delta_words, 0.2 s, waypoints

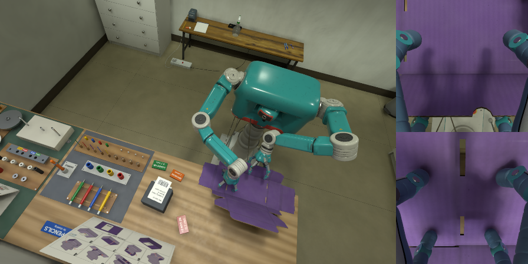R 252 1062 335, 0 100 -1, 48 -1 -88, 83, tips 0 -50 123, 51 0 122, 0 47 123, -51 0 123. L 404 1007 385, -15 85 -51, -85 -37 -37, 106, tips 0 59 123, 58 0 124, 0 -61 123, -61 0 123. Base. Camera 1077, 7 85 52, 100 -8 0

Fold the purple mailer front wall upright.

R left 1 down 19 away 1 tipaway 0 open 3t500501500i498500501m500502501r502500501 L left 4 down 1 near 16 tipaway 11 tipright 3 close 4t500501500m500503501r504500501 B500500500
